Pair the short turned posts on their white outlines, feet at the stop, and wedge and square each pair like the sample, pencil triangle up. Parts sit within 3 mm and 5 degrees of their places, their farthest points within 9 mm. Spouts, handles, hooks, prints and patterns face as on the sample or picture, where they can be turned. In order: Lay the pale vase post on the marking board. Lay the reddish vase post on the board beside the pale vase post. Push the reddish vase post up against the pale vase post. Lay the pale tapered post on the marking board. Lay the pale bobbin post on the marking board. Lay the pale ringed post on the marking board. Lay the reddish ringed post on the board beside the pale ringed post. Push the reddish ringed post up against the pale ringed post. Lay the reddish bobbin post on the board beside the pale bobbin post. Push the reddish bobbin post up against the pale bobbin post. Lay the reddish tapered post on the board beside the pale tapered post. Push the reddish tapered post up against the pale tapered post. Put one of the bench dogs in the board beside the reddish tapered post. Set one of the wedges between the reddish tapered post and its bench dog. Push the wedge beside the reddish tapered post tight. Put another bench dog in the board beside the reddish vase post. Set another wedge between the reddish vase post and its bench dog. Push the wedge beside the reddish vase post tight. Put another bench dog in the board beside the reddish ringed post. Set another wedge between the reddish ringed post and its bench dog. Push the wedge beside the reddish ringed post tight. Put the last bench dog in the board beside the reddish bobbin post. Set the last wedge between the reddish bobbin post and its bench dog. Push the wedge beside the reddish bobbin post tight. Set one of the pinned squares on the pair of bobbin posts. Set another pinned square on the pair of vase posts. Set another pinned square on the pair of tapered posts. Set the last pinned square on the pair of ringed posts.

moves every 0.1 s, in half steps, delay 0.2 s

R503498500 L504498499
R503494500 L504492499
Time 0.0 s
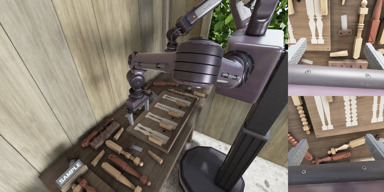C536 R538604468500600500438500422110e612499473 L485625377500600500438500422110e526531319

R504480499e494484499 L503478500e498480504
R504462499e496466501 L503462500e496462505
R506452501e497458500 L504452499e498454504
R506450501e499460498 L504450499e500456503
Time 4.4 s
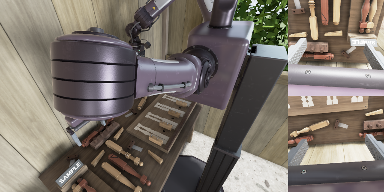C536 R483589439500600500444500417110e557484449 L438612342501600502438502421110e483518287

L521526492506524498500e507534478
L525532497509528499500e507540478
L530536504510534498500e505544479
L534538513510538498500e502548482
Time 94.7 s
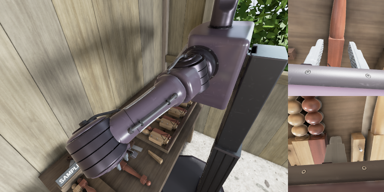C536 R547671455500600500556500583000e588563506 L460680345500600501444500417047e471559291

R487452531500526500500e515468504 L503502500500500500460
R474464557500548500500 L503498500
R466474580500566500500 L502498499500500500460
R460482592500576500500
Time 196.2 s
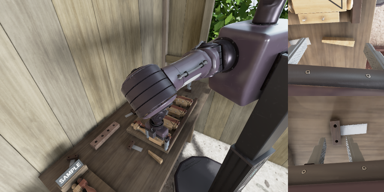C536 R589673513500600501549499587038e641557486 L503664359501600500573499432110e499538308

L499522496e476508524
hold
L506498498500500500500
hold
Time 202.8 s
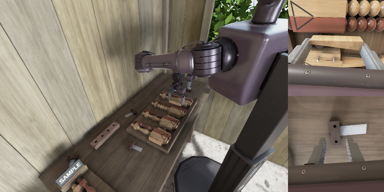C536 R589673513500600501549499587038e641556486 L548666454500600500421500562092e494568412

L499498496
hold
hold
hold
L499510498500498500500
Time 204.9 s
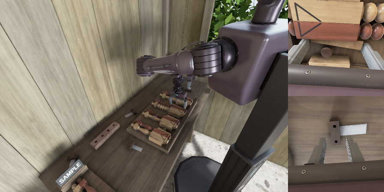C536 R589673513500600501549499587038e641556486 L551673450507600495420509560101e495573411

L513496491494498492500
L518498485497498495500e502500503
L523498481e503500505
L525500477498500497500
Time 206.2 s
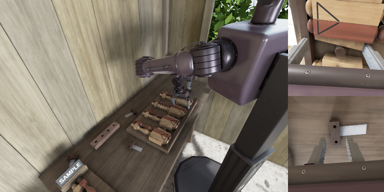C536 R588673513500600501549499587038e642556486 L557673446516598489420519557103e495574410

hold
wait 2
L502500496499500498507
L497500500500500500500
L497498500
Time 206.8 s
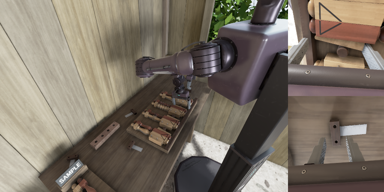C536 R588673513500600501549499587038e642556486 L558673446516598489420519557102e495574410

hold
hold
L500500500
hold
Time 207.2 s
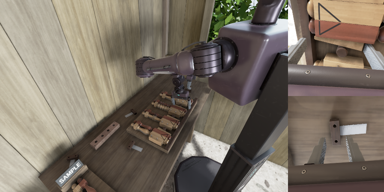C536 R589673513500600501549499587038e642557486 L557672446516598489420519557110e495574410

hold
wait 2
R500510497 L498484497501502502500
R500524497 L497470495503510500500
R500534497 L489456491506534498500
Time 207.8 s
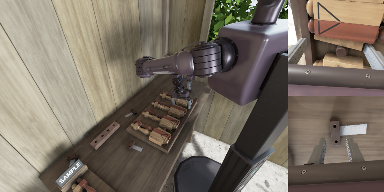C536 R588673513500600501549499587038e641557486 L557672446516598489420519557110e495573410

R500538497500498503500 L480450482510558498500
R500534497 L474456477512572496500e478456489
R500526497500500500462 L472468474512580496500e479458488
R499514496 L471476476514584495500e478462483
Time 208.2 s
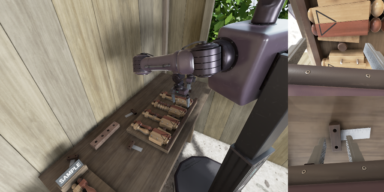C536 R588680513499600500548500588038e639561485 L555664445514599490437517576110e492568409

R500502497 L471482476514586495500
L470486475513586498500
L470488475512586499500
L472490478512584499500
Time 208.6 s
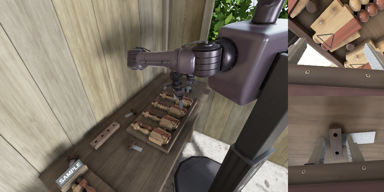C536 R588684513499600500548500588037e638564485 L548658440512599492496508600110e486559404

L474494477509580499500
L479496481507564500500e491480487
L486496488506544501500e497484495
L495498493503522500500e499494498
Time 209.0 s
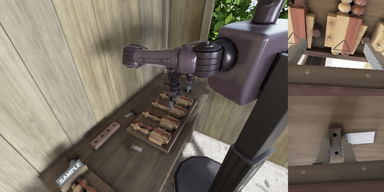C536 R588684513499600500548500588020e638564485 L541656434508599494561500579110e482553399

L498500497500506500500e500500500
L500500497e502502503
Le503500505
L502498499
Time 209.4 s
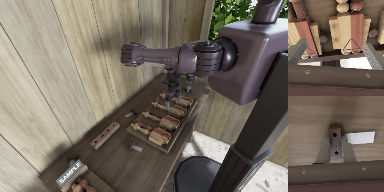C536 R588684513499600500548500588020e638564485 L540656433507600495572498569110e482553398

hold
hold
hold
R500498497
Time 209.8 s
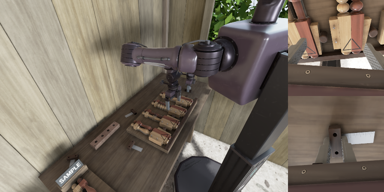C536 R588684513499600500548500588020e638564484 L540656433507600495572498569110e482552398

hold
hold
R500498497
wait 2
R502482499
R502464499
R502436499
R502416496
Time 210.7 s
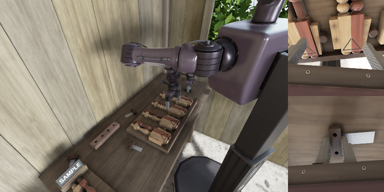C536 R588681513499600500548500588020e639561485 L540656433507600495572498569110e482552398

R503406498
R502408496
R500430497
R502456499
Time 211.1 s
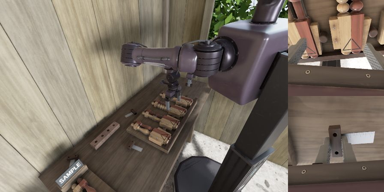C536 R588663513499600501548500588020e646549487 L540656433507600495572498569110e482552398

R502480499
hold
hold
R500498497502500499500
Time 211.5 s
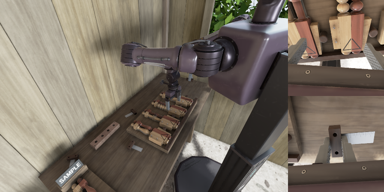C536 R588655513499600500548500588020e647546487 L540656433507600495572498569110e482552398

hold
hold
B500501501
B502507508
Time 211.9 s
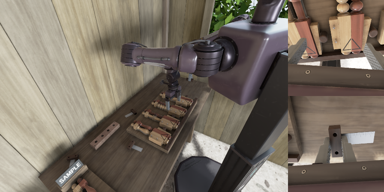C536 R588655513500600501548499588020e647546487 L540656433507600495572498569110e482552398

B506519522
B510533537
B513544549
B515551557
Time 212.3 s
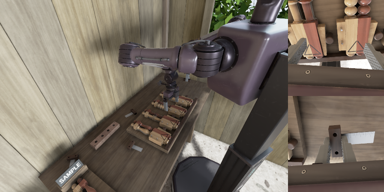C536 R573655511499600500543500590020e631546488 L530656428507600495568499573110e472552389

B516555561
B516554560
R512498499 B514549555
B511541547
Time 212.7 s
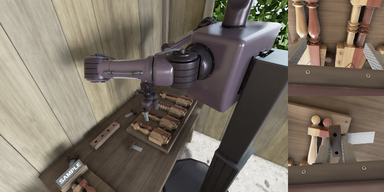C536 R521655496500600501525499597020e586546486 L494656407509600497553498585110e447552359

B508530535
B505517520
hold
R509500506
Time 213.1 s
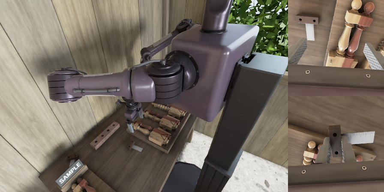C536 R494655483500600501514499599020e559546480 L477656391509600498543498590110e435552339

hold
hold
hold
hold
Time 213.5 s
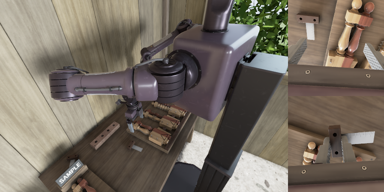C536 R496655485499600500515500599020e560546480 L479656393508600497544499590110e436552340

hold
hold
hold
hold
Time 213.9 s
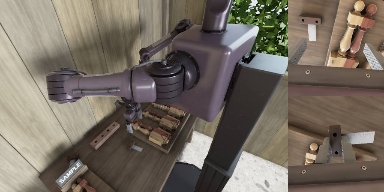C536 R495655483500600501514499599020e559546480 L477656392509600498543498590110e436552339

R512498486500504500500 L497500492503518500500
R527498469500508500500 L491502484504540502500
R545498446500512500500 L487504475507564503500
R564498428500518500500 L486506470507584503460
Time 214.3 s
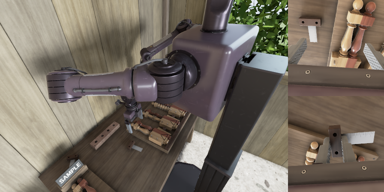C536 R498655481500600501517499598020e562546481 L476656391508600498556497583110e435552338

R576498417500522500500 L484510467507592503460e500486483
R580500412500522500500 L483514468506592505460e497488482
R579502410499522498500 L481518469505592504500e499504474
R579500410499522498500 L480526468505592504460e502524462
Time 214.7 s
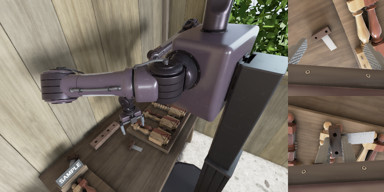C536 R511655466499600501530499595020e570546484 L473658385505600499593496538102e435550334

R577502411500522500500 L481540469503588505460e501532467
R577508411498522501500 L485550472503578505472e505536477
R574520418497522500500 L490548483502552503500e505534487
R565528429499520498500 L497536492501524502500
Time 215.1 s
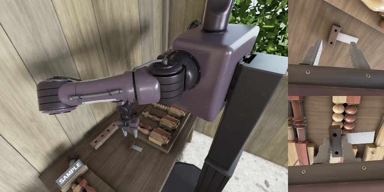C536 R528656446499600501546499589020e578549485 L469666378501600500596499471044e435553327

R543532453500512500500 L502520499
R523532477500506500500
R509520491
hold
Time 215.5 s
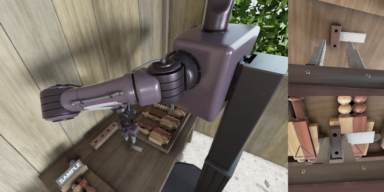C536 R540663433500600500557500582020e578557485 L468673377500600500589500455038e436558326

hold
hold
R502500499
R500506500
R500510500500498500500
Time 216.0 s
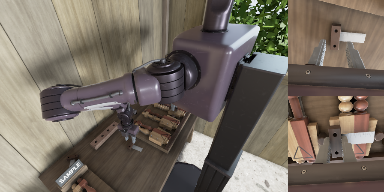C536 R540664432500600500557500582020e578558485 L468673377500600501589500455038e436558325

R500510500e493500500
R502510499
R502510499
R502510499
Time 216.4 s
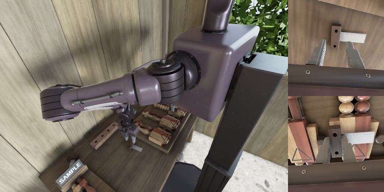C536 R540666433500600500556500583020e577559485 L468673377500600501589500455038e436559325

R502510499
R502510499500500500511
R502508499
hold
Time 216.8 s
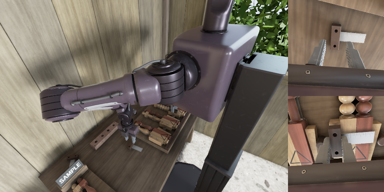C536 R540669432500600500556500583020e577560484 L468673377500600501589500455038e436559325

hold
hold
hold
R500484500 L499510498
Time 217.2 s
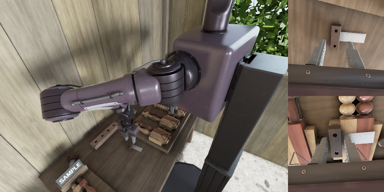C536 R540669432500600500556500583031e577561484 L468673377500600501589500455038e436559325

R494468502 L499524498498500501500
R475452506501504502500 L499536498
R449442511500508500507 L499540498
R424454517500510500500 L500536497e505526504
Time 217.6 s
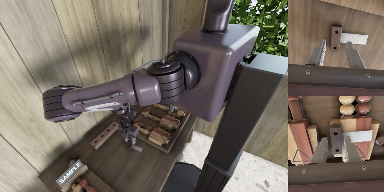C536 R537663433499600500557500582031e576557485 L467678377500600500589500455038e436561327

R406472522500512500500 L500528497499500498462e505522504
R400486524500514500500 L500514497e502508506
R398494525500516500500
R404498524500514500500 L503498500
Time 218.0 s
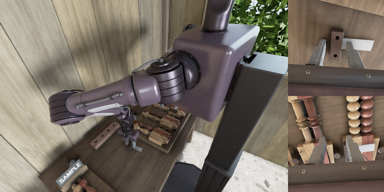C536 R520656437500600500563500577038e569553483 L467684376500600499589499455038e437565328

R416500520500512500500
R439504514501508502500
R463504509501504502500e474500487
R485502503e484498492
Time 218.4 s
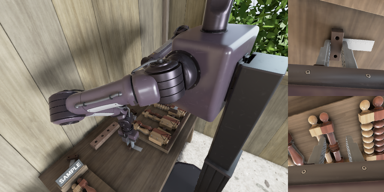C536 R499657443500600500571500570038e554554478 L467684376500600499589499455020e437565329

Re496500498
hold
hold
hold
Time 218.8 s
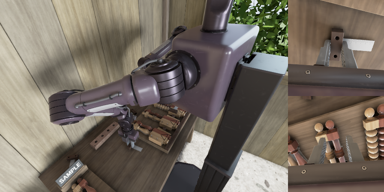C536 R496657443500600500572500570038e553554477 L467684376500600499589499455020e437565329

R488500504500504500500 L503484500
R471500508500506500500 L504466499501498502500
R449502514500508500500 L510442500501490502500
R428506519500510500500 L522422499500478500500
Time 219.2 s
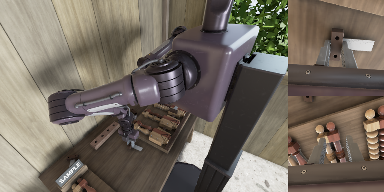C536 R493657444500600500573500568038e551554476 L467680377500600500590500456020e437563327

R416516523501512502500 L540420501500454500500
R412528525501512502500 L559430500500434500500
R427546522500512500500 L573452503500422500500e500506532
R448556517500508503500 L578476504500414500500e501516550
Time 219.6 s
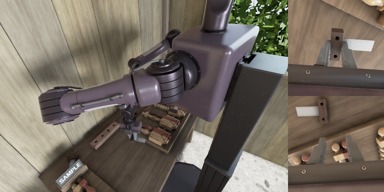C536 R475661449500600500579500561038e538558466 L475664377500600500599500487020e436559324

R474550508500504503500 L580492502500412500500
R493534505 L581498504500412500500
R503516500 L577504505500416500500
L568508503500424500500
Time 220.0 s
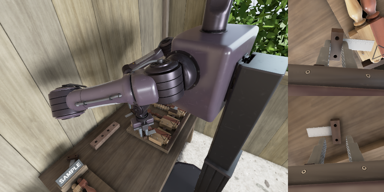C536 R467672451500600500581500558038e532566457 L492661377500600501587500550020e437566336

R504500499 L549510500500446500500
L528512502500468500500
L513508501500484500500
hold
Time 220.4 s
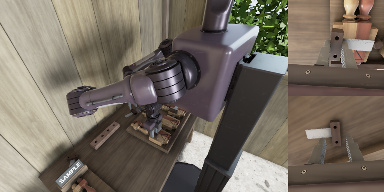C536 R467672451500600500581500558038e532566457 L503663378500600501558500581020e441574345

hold
hold
L503500500
L503504500
L503508500499500498500
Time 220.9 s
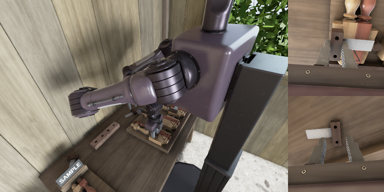C536 R467673451500600500581500558038e532566457 L503664378500600500557500582020e441574345

L503508500
L503510500
L502510499
L503510500
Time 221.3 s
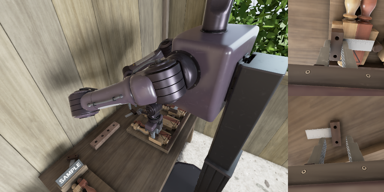C536 R467673451500600500581500558038e532566457 L503665378501600500557500582020e441575345

L503510500
L502510499
L502510499500500500511
hold
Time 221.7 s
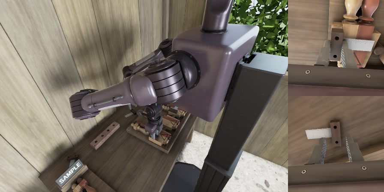C536 R467673451500600500581500558038e532566457 L503668378501600500557500582020e442576344

hold
hold
hold
hold
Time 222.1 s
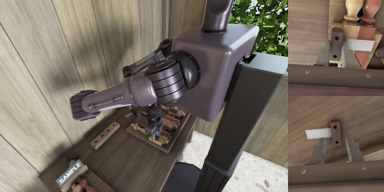C536 R467673451500600500581500558038e532566457 L503669378501600500557500582031e442577344

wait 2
R503510498 L502482499
R503524498502500499500 L496462498501498502500e491474504
R505534497 L476442497501494502500e477438499
R503538498 L453428492501490502507e471422469
